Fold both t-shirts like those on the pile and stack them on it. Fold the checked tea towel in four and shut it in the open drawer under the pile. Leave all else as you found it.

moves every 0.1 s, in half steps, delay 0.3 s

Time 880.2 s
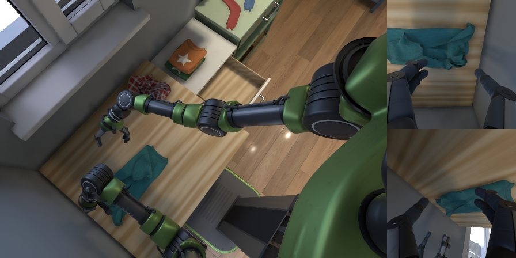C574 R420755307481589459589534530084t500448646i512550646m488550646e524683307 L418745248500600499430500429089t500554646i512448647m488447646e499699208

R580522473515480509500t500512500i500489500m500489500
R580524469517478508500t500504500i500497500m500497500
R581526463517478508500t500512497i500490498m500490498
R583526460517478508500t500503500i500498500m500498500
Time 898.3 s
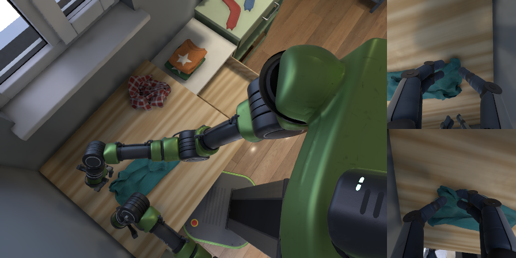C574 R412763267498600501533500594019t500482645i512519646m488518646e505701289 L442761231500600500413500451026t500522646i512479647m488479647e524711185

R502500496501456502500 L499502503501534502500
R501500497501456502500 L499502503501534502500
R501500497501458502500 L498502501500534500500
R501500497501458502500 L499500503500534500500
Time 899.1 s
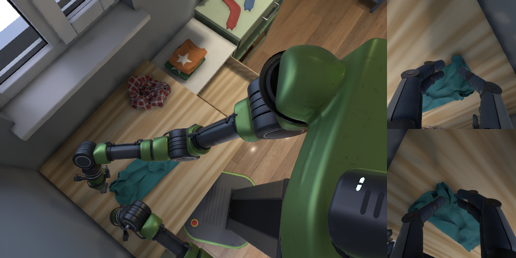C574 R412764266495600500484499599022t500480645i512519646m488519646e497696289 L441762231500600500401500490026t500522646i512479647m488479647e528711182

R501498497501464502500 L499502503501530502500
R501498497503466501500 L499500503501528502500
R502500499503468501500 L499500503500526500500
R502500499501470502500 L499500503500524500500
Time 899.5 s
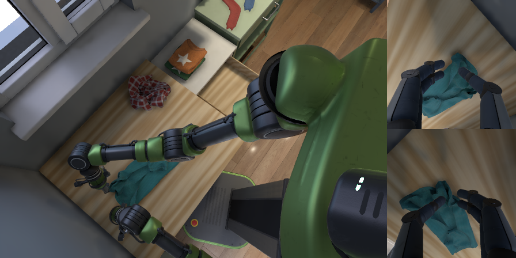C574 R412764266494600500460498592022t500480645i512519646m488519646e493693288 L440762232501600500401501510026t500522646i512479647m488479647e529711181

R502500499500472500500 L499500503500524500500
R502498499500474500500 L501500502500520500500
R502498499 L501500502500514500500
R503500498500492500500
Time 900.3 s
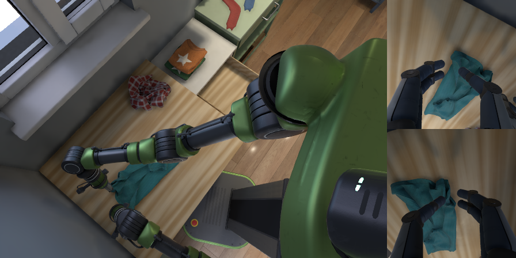C574 R411764265493600498431497573022t500480645i512519646m488519646e487689286 L440763233500600500407500538026t500522646i512479647m488479647e530711181

L502498499
R503496501
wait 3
L503500501
R503508501e497508499 L503510501e498512501
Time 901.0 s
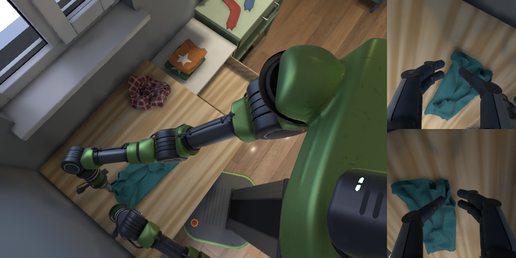C574 R411764265493600498431497572022t500480645i512519646m488519646e487689286 L440763232500600500407500538026t500522646i512479647m488479647e530711181

R503526501e497524499 L503526501e498528501
R503544501e497540499 L503544501e498544501
R500552500e494546499 L501552502e498550501
R500552500e494548499 L500554500e498552501
R502542499e497548499 L500544500e498550501
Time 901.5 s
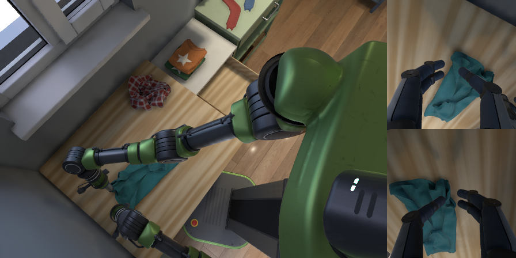C574 R412767265493600498431497572022t500480645i512519646m488519646e487690286 L440766232500600500407500538026t500522646i512479647m488479647e530713181

R503526501e500534500 L502526499e498534501
hold
L503500501
hold
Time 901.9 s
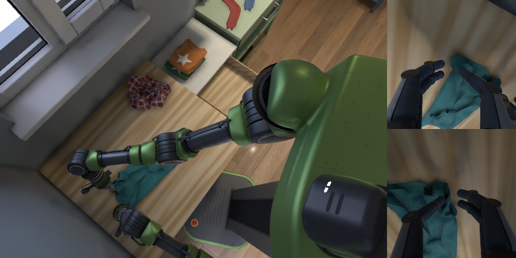C574 R411775265493600498431497572022t500480645i512519646m488519646e487699286 L440774233500600500407500538026t500522646i512479647m488479647e530722181

hold
hold
R502508499 L500508500
R503518498 L503516501
R504526500 L503526501
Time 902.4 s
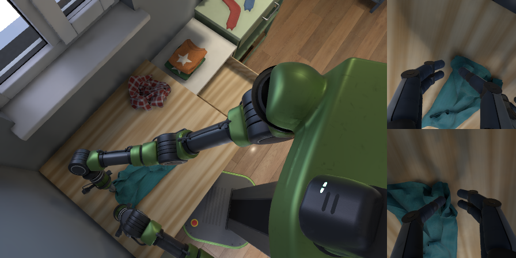C574 R411776265493600498431497572022t500480645i512519646m488519646e487701286 L440775232500600500407500538026t500522646i512479647m488479647e530724181

R506530499 L503530501
R504528500501500502500 L502530499
R504526500 L502524499501500502500
R503516498 L502516499
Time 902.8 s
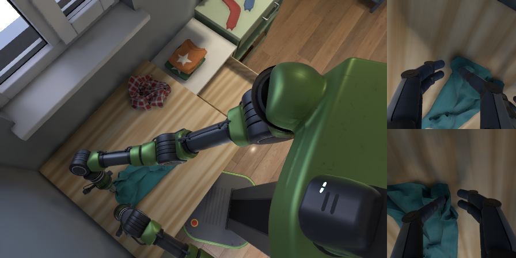C574 R411779265493600498431497572022t500480645i512519646m488519646e486700286 L440778233500600500407500538026t500522646i512479647m488479647e530724181

R504508500
hold
hold
R502500499 L503502501
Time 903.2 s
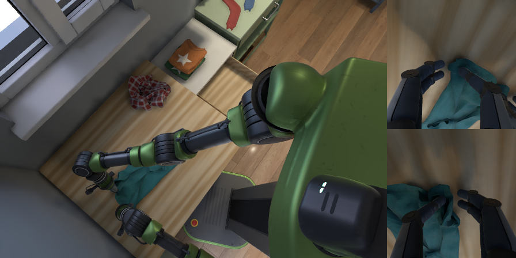C574 R412784265493600499431496572022t500480645i512519646m488519646e485699286 L440782232500600500407500538026t500522646i512479647m488479647e530724181

R502502499t500502500i500498500m500498500 L501504502t500497500i500503500m500503500
Rt500504499m500497499 Lt500495499i500504499m500504499
R503500498t500503500i500498500m500497500 L498502501t500496500i500504500m500504500
R505500497t500504499i500497499m500497499 L498500501t500495499i500504499m500504499
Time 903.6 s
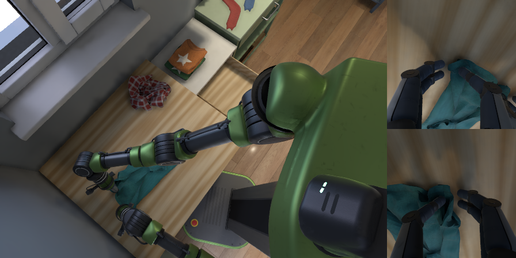C574 R412784264493600499431496572022t500480645i512519646m488519646e485699286 L440783232500600500407500538026t500522646i512479647m488479647e530724181

Rt500510496i500492497m500492497 L497498502t500490496i500509497m500508497
R506500499t500503501i500496501m500496501 L497498502t500495500i500505500m500505500
R505500497t500502501i500498501
R505498497i500499502m500499502 L498500501t500500502i500502501
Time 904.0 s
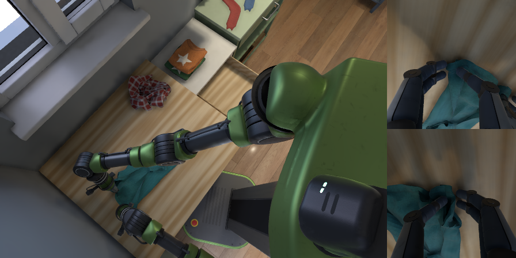C574 R412784264493600499431496572014t500484645i512516646m488515646e485699286 L439784233500600500407500538016t500517645i512483647m488483646e530724181

R507498496t500502501i500496500m500496500 L498500501t500497501i500504501m500503501
Rt500503501i500495500m500494500 L497500502t500496500i500505500m500504500
R505500497t500503501i500495500 L497498502t500495500i500505500m500505500
Rt500504500i500495500m500495500 Lt500495500i500506500m500505500
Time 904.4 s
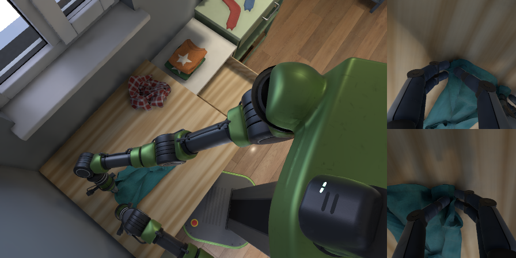C574 R413785263493600499431496572007t500488645i512513647m488512647e486700285 L439784233500600500407500538007t500512645i512488646m488487646e529724181

Rt500505500i500495500m500494499 Lt500495500i500505500m500505500
R503500501t500505500i500495500m500493499 Lt500495500i500506500m500505500
Rt500505500i500495500m500493499 Lt500494499i500507499m500506499
Rt500502499m500495499 Lt500498499m500507499
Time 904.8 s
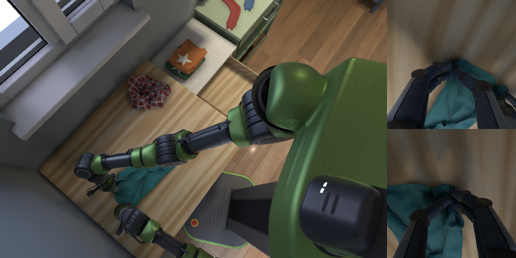C574 R413784263493600499431496572000t500491646i512508647m488508647e486700285 L438783233500600500407500538000t500508646i512493647m488491647e529724182

Rt500513494i500491496m500488495 Lt500490496i500509496m500508497
Rt500522487i500484491m500481490 Lt500480489i500517491m500515492
Rt500528483i500480488m500476486 Lt500471483i500523487m500522488
Lt500471481i500524486m500523487
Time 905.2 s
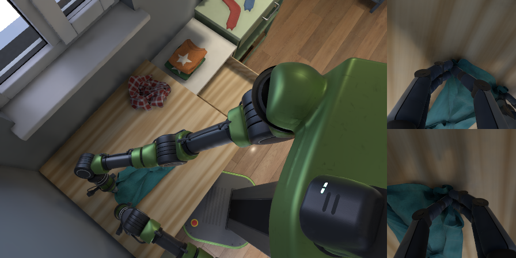C574 R413784263493600499431496572000t500493647i512504647m488506648e487701285 L438783233500600500407500538000t500507647i512494649m488493648e529724182

Lt500472482
hold
Li500523487
hold
R501492502 L503494501
R501482502 L504486500
R499472503 L504478500
R498468504t500524485 L505474497
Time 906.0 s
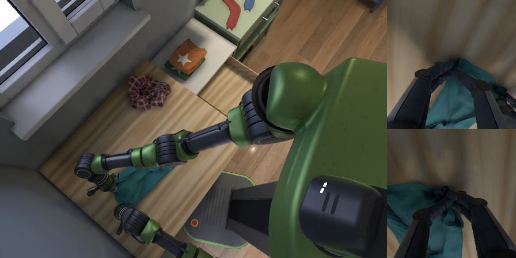C574 R413785263493600499431496572000t500496645i512500645m488505648e487701285 L438783233500600500407500538000t500506646i512495648m488494647e529724182

R494470506499500503500 L507472496500498500500
R493474507498502508500i500484491 L508474495500496500500
R493476507497502511500 L511476495499494498500
R493480507497504511500 L513480494499494498500
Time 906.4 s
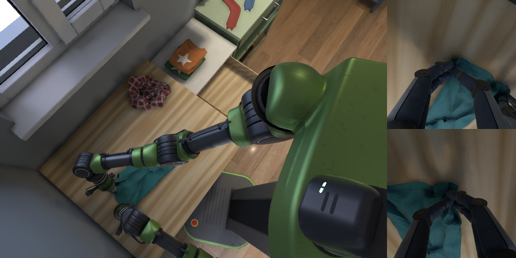C574 R413782263493600499431496572000t500497645i512500645m488505648e488702286 L438781233500600500407499538000t500506646i512495648m488494647e529724181

R491484508497504511500 L513482494500494500500
R491490508498504508500 L510486494500494500500
R492492505497502507500 L507490496
hold
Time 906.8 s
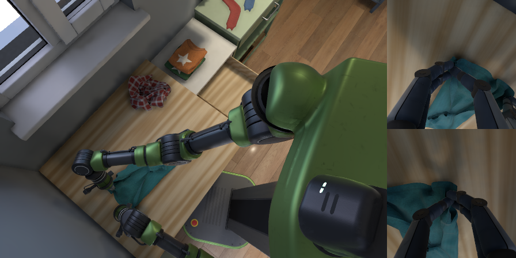C574 R411777265488599498432493573000t500497645i512500645m488505648e491704287 L440776232500600500406500535000t500506646i512495648m488494647e530724181

hold
hold
hold
hold
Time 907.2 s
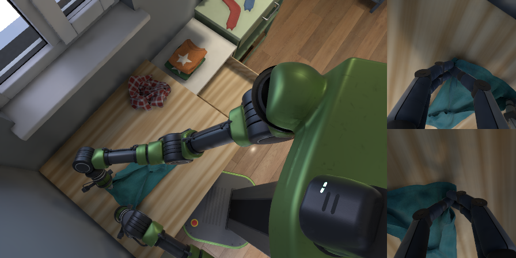C574 R409775266483599496434492575000t500497645i512500645m488505648e492705287 L441775231500600500406500533000t500506646i512495648m488494647e531723180

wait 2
R502498499501500502500 L502498499
R499496498500500504500 L502496496498498501500
R495494496499500506500 L505494492497496502500
R492492495498500508500 L506494491495496503500
R492492495496500509500 L505494492
R492492495496500509500 L505494492497496502500
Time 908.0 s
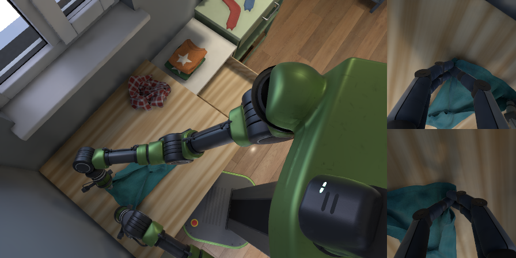C574 R409775265482598497434490575000t500497645i512500645m488505648e492705287 L441774231500600500405500532000t500506646i512495648m488494647e531723180

R491492496496500509500 L504494491498496504500
R490492495496500509500 L504494491496496505500
R491492494496500509500 L504494491495496503500
R491492494496500509500 L504492491495496503500
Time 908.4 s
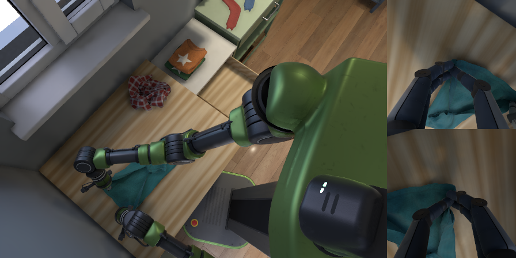C574 R407774265478597495434489575000t500497645i512500645m488505648e494706287 L441774229499600498405500531000t500506646i512495648m488494647e532723179

R492492495496500509500 L505492492497496502500
R492492495498500508500 L505492492497496502500
R492492495498500508500 L505494492497496502500
R491492494496500509500m500476487 L505494492495496503500
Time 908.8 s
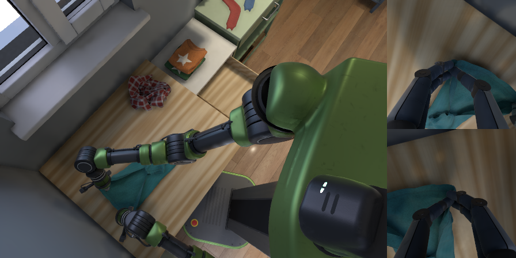C574 R405773263472596493435487575000t500497645i512500645m488505648e495707288 L442773227497600495404498528000t500506646i512495648m488494647e533723179

R491494494496500509500 L504494491
R492494495496500509500 L505494492497496502500
R494494499 L503496493
hold
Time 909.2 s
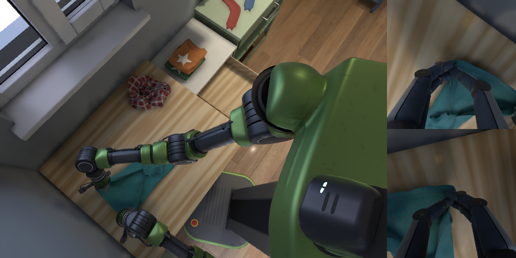C574 R403772262467594491436484575000t500497645i512500645m488505648e496708288 L442772226495600492403497525000t500506646i512495648m488494647e534723178

R500496500
R502498499
hold
hold
hold
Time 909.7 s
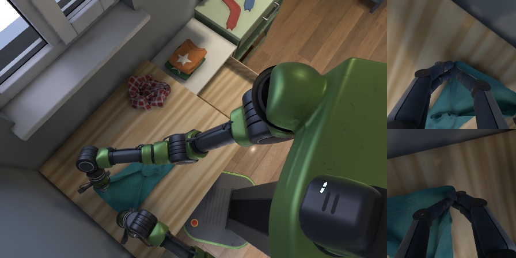C574 R402771262464593490437483575000t500497645i512500645m488505648e497708288 L442771225495599491403497524000t500506646i512495648m488494647e534723178

R500506500500502500500 L500506500502496503500
R497514499499506498500 L496512498505492504500
R494522499496510498500 L495520496510488505500
R493524500496512498500 L492524495510484505500
R491528501495512496500 L492528495513482506500
R491528501495512496500 L491528496513482506500
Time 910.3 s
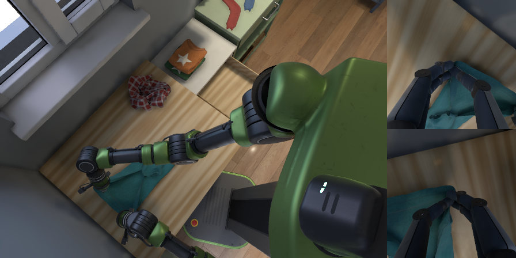C574 R401772262464593490438484576000t500497645i512500645m488505648e496708288 L442772225494600492403495522000t500506646i512495648m488494647e535723177

R493530500495514496500 L491528496513482506500
R493526500496514498500 L491526496511482507500
R494524499496512498500 L493524497510484505500
R494520499496510498500 L494522499509486506500
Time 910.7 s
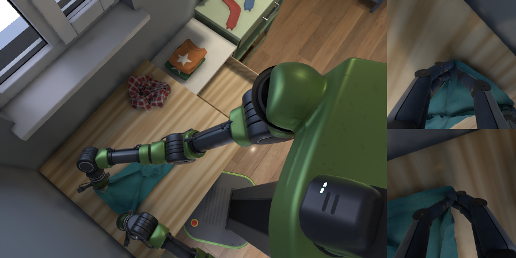C574 R400777262466593490443487581000t500497644i512500645m488505648e494706288 L440777224491600499401491512000t500506646i512495648m488494647e536723177

R497514499 L497514499507490503500
hold
hold
hold
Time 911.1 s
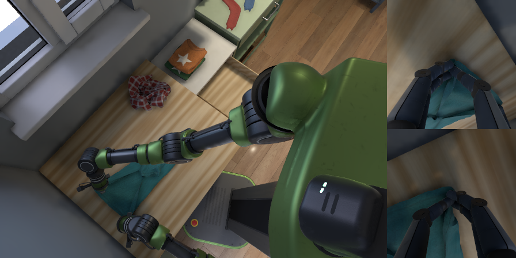C574 R398782262467594491449490585000t500497644i512500645m488505648e491704288 L438781224488599505401488501000t500506646i512495648m488494647e537723177

hold
R503492498501504497500 L502498499501498502500
R507484496499508494500 L502498499504496502500
R507478493499512491500 L502498499505494504500
R512478493498514489500 L503498501508492505500
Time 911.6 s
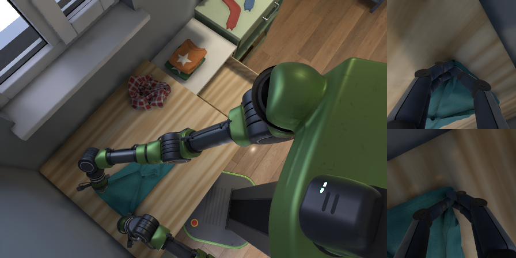C574 R398783262467594491450491586000t500497644i512500645m488505648e490704288 L438782224487599506401487498000t500506646i512495648m488494647e537723177

R512478490499516487500 L503498501508490505500
R516480488499516487500 L503498501509490506500
R517480485499516487500 L502498499509490506500
R520482483499518487500 L502498499509490506500
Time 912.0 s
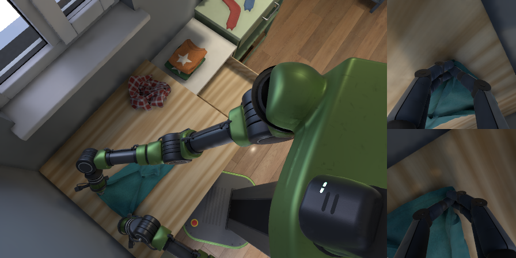C574 R399780260472596492456494590000t500497644i512500645m488505648e491704287 L438782224485598509401485494000t500506646i512495648m488494647e538723176

R521484477500518488500 L502498499509488506500
R525486475501518487500 L503498501509488506500
R525490472501518487500 L503498501509488506500
R525494472500518486500 L502498499509488506500
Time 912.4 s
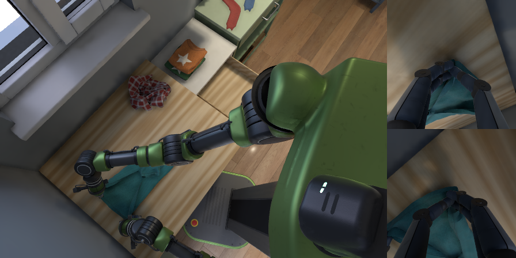C574 R402777258479598494465498594000t500497644i512500645m488505648e492705286 L438782224481597513402482487000t500506646i512495648m488494647e540722175

R525498472500518486500 L503500498509488506500
R526502474501518487500 L503500498509488506500
R525506475501518487500 L503498501509488506500
R525510475501518487500 L503498501509490506500
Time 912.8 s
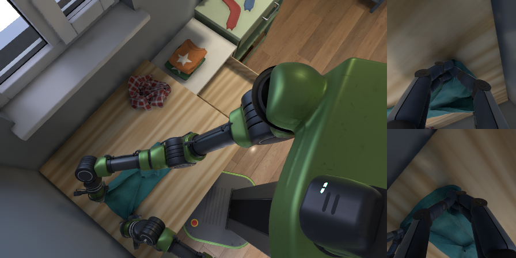C574 R406775253487599497476500597000t500498644i512500645m488505648e494706284 L438782224476596516404480479000t500506646i512495648m488494647e542722174

R524512478501516490500 L503498501509490506500
R522514479502514492500 L503498501509490506500
R522516482500514493500 L502498499509490506500
R520518483501512494500 L502498499508490505500
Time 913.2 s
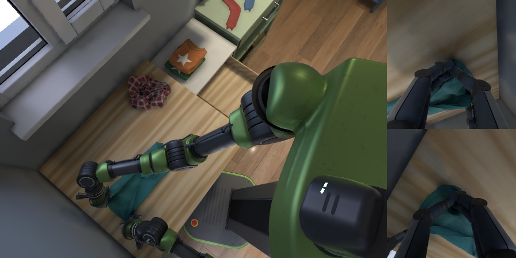C574 R410777248494600499486500599000t500498644i512500645m488505648e495707282 L438782224471594520407477471000t500505646i512495648m488494647e543721173

R518520487500512496500 L503500501508492505500t500473483
R516520488501510497500 L503500501505492504500
L503500501504496502500
R507506496
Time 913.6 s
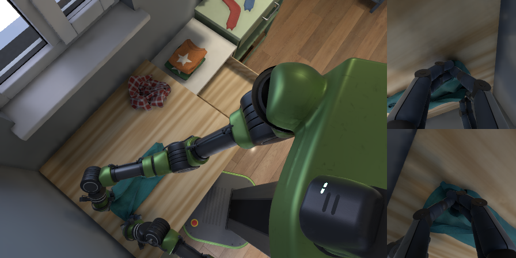C574 R414780245498600500495500600000t500498644i512500645m488505648e497708281 L438781224467592523410476464000t500505646i512495648m488494647e545721171

hold
hold
hold
hold
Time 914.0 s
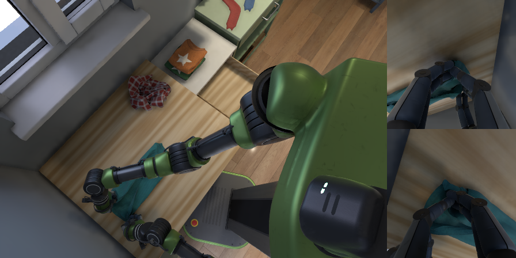C574 R415782244500600500498500600000t500498644i512500645m488505648e498708280 L438782224465591524411476462000t500505646i512495648m488494647e545721171

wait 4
R504498495t500519488i500487492m500480489
R505498490501502497500t500504496i500500498m500494495
R507498484t500486501i500514501m500511499
R505498482t500482501i500518501m500516499
R505496482t500478503i500516502m500517500
R504496483t500487501i500512501m500511500
